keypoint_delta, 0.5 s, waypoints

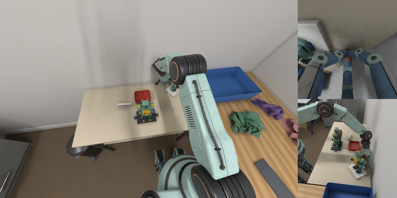R 163 682 602, 38 91 19, -21 -11 97, 0, tips 0 -8 146, 8 5 146, -5 3 146. Base. Camera 705, 0 85 53, 100 0 0

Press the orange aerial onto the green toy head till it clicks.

R500500500500499504502500496t500508495i491494495m509494494 B500500500
